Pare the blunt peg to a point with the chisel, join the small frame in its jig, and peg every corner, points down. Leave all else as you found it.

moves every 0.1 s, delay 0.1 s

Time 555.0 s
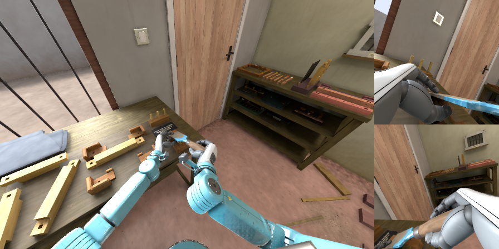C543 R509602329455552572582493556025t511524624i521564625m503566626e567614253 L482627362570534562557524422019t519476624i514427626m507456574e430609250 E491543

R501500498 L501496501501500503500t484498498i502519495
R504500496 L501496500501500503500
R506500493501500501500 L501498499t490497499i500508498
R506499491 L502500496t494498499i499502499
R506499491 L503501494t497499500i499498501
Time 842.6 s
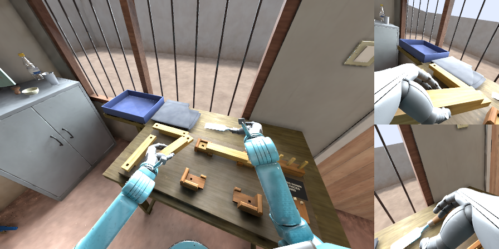C543 R557597349467558575591500540056t515511624i521582625m504582626e574613250 L479616332561557555567500425033t515479624i521431625m504430625e423613233 E491543

L526495483500517500500
L528498481500519500500
L529499481500520500500
L530500481500520500500e486492513
L530500481500519500500
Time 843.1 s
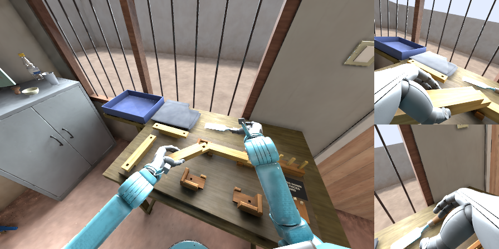C543 R557597350467558575591500540056t515511624i521582625m504582626e574613250 L493613323575558534541500409033t515479624i521431625m504430625e418610236 E491543

L529500481500519499500
L529500482500519499500
L530500482500520500500
L531499482500520500500
L530499482499519500500
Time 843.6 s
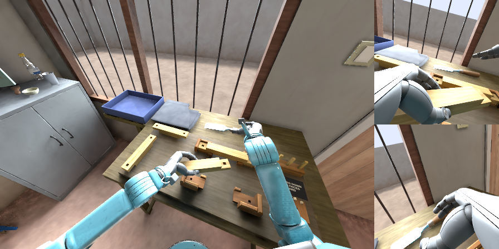C543 R557597350467558575591500540056t515511624i521582625m504582626e574613250 L509613312582557506507501400034t515479624i521431625m504430625e414607244 E491543

L530499481499519500500
L530500482500519500500
L528503484501518501500e506487527
L523506487501515502500e507488524
L517508491500511502500e507492517
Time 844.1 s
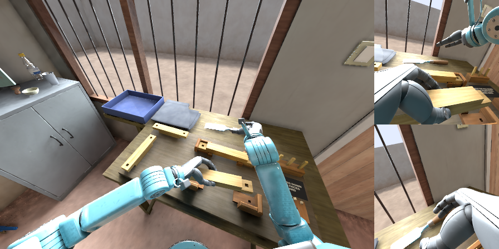C543 R557597350467558575591500540056t515511624i521582625m504582626e574613250 L525614301579558478473500404034t515479624i521431625m504430625e416601257 E491543

L511509494500507502500e506496510
L505508498501503503500e504498505
L501506500e502499502
L500503500
hold
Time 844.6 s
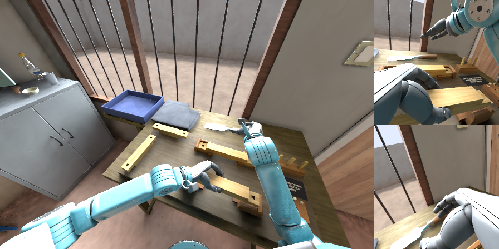C543 R557597350467558575591500540056t515511624i521582625m504582626e574613250 L530618298573561470463500407034t515479624i521431625m504430625e418599262 E491543

hold
hold
L503499503
L505501505500500501500
L504506504
L501512501
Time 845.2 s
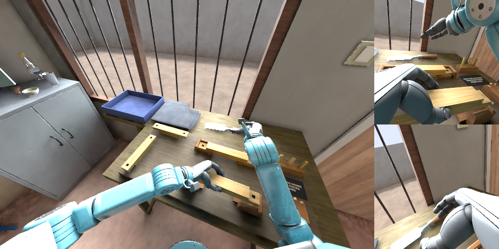C543 R557597350467558575591500540056t515511624i521582625m504582626e574613250 L530619299573561470463500407034t515479624i521431625m504430625e420599263 E491543

L502510499
L503506499
L502505499498500497500
L500506500497500495500
L498506499
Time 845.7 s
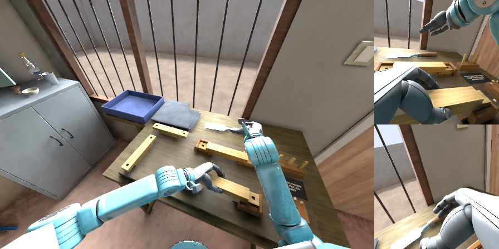C543 R557597350467558575591500540056t515511624i521582625m504582626e574613250 L532623299574561470463499407033t515479624i521431625m504430625e421600262 E491543

L497506497
L498508498
L498510499500500500500
L499510500
L500509500
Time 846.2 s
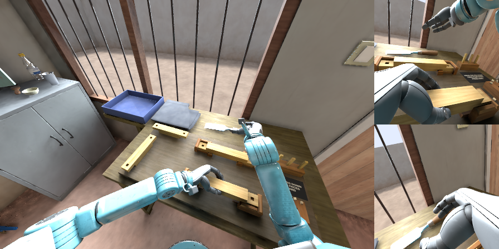C543 R557597350467558575591500540056t515511624i521582625m504582626e574613249 L531627299576558469463499407033t516479624i521430625m504430625e420601260 E491543

L500506500
hold
hold
hold
hold
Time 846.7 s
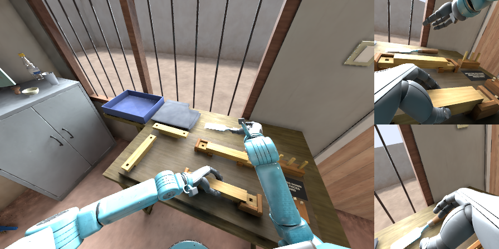C543 R557597350467558575591500540056t515511624i521582625m504582626e574613250 L531629299575558469463499407033t516479624i521430625m504430625e420601260 E491543

hold
hold
L500499500
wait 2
Lt501480495i500512497m500507498
Lt499500500i500501500m500501500
Lt500501500i500499500m500499500
Lt500501500i500498500m500498500
Lt501501500i500498500m500498500
Lt501502500i500498500m500497500
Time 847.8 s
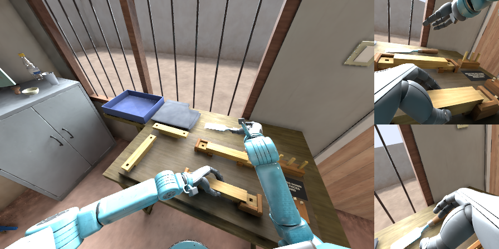C543 R557597350467558575591500540056t515511624i521582625m504582626e574613250 L531629299575558469463499407039t515482624i521428625m504428626e420601260 E491543

Lt500507500i500492500m500493500
Lt500508500i500491500m500491500
Lt499506500
Lt500502500
hold
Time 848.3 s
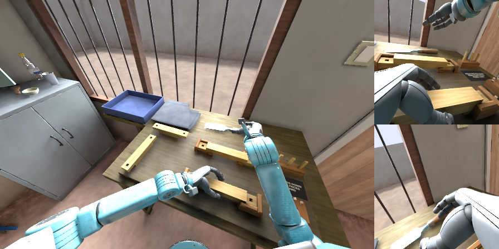C543 R557597350467558575591500540056t515511624i521582625m504582626e574613250 L531629299575558469463499407056t515489624i521419625m504418626e420601260 E491543

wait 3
L499493500t500502500i500497500m500498500
L498485501
L496475502500499500500
L494468502500498500500
L487466505500495500500
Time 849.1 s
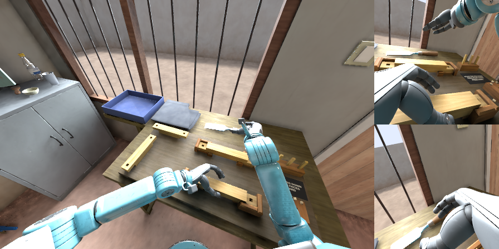C543 R557597350467558575591500540056t515511624i521582625m504582626e574613250 L530623299576558469463499407059t515491624i521416625m504416626e419600260 E491543

L479470508500492500500e485497497
L471480510500488500500e482501487
L465490512500484500500e482505478
L461497513500481500500e482508471
L459501514500480500500
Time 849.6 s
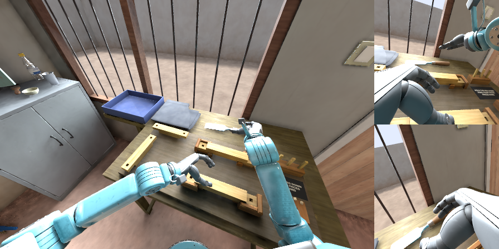C543 R557597350467558575591500540056t515511624i521582625m504582626e574613249 L518611304580558483480499402060t515491624i521416625m504416626e412600256 E491543

R500500500 L458502515500480500500
L459502515501480500500
L459501514501480500500
L459501514500480500500
L459502515500480500500
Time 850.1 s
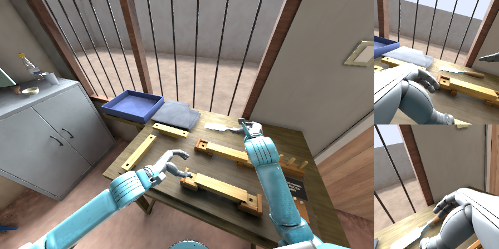C543 R557597350467558575591500540056t515511624i521582625m504582626e574613250 L497611313580558513516500401060t515491624i521416625m504416626e405604240 E491543

L460502515500480500500e498504481
L460502515500480500500e499503484
L460501515501480500500e502504486
L460501515501480500500
L461502515500480500500
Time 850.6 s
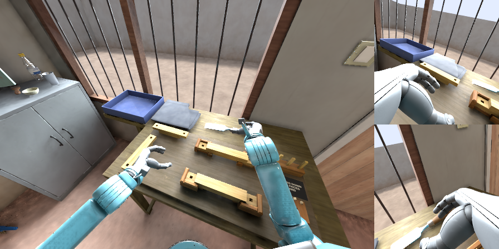C543 R557597349467558575591500540056t515511624i521582625m504582626e574613250 L475611322571557541550500413060t515491624i521416625m504416626e404606231 E491543

L461502516500480500500
L460501516500479500500e510505497
L460502515500479501500e509504500
L461502515500480501500
L466501514500482500500
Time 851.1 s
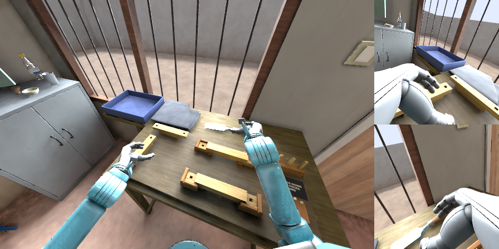C543 R557597349467558575591500540056t515511624i521582625m504582626e574613250 L453612331551557564578500437060t515491624i521416625m504416626e408608227 E491543

L470501513500484500500
L478500509500488500500
L486500506500493500500
L493500503500496500500
hold
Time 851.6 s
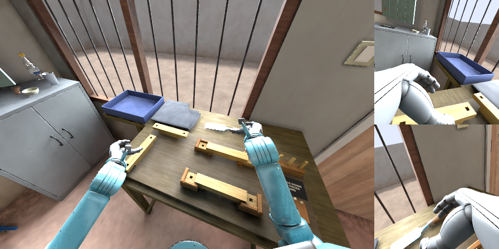C543 R557597349467558575591500540056t515511624i521582625m504582626e574613250 L438613337535557574591499458060t515491624i521416625m504416626e413610230 E491543

hold
hold
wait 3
L501501500
hold
hold
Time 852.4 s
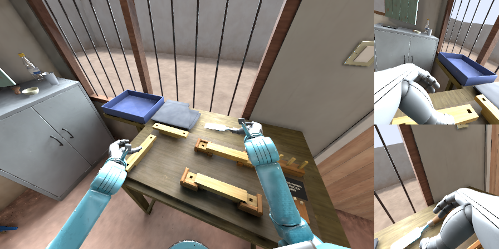C543 R557597349467558575591500540056t515511624i521582625m504582626e574613250 L438613337533557575591500459060t515491624i521416625m504416626e414610230 E491543

hold
L501507503
L502516507e501500501
L504527510e504501502
L505533512
L505533509
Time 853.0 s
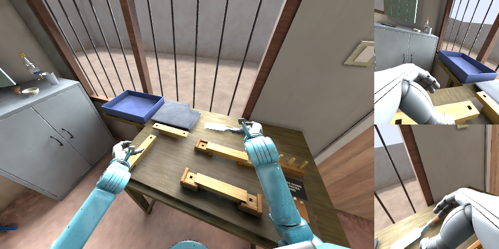C543 R557597350467558575591500540056t515511624i521582625m504582626e574613250 L439619340533557575591500459060t515491624i521416625m504416626e415611230 E491543

L503529506500501500500
L501521503
L500513502
hold
L500501500
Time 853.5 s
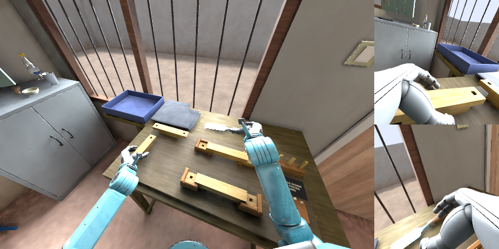C543 R557597349467558575591500540056t515511624i521582625m504582626e574613250 L440632343534557574591500459060t515491624i521416625m504416626e419612230 E491543

L500500500
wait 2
L500500500
Lt500497500i500502500m500503500
Lt500494500i500505500m500505500
Lm500505500
Lt500496500i500505500m500506500
